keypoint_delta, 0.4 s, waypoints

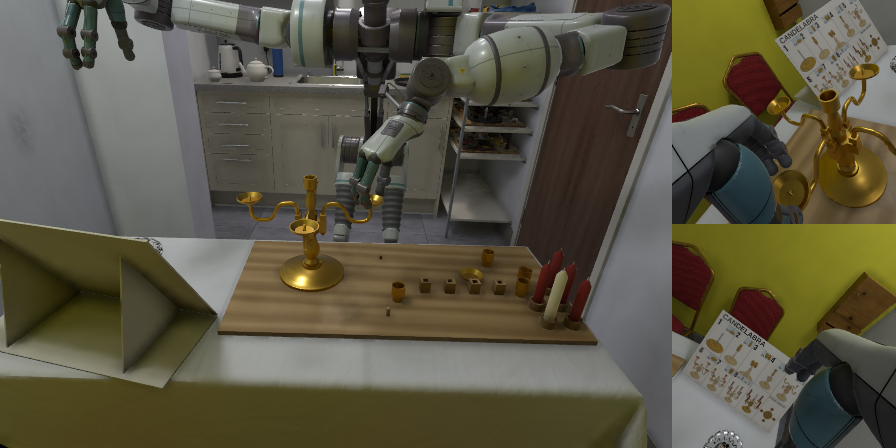R -469 79 900, 0 100 0, -16 0 -99, 119, tips 21 -14 152, 30 130 154, 6 130 155. L 83 340 810, -10 99 8, 59 -1 81, 49, tips 21 -25 153, 33 -94 155, 9 -95 154. Base. Camera 565, 1 46 89, 100 -1 0

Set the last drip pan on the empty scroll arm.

R500500500i500500500m500500500 L500500500510500515489501485t500511500i500492500m500493500 B500500500
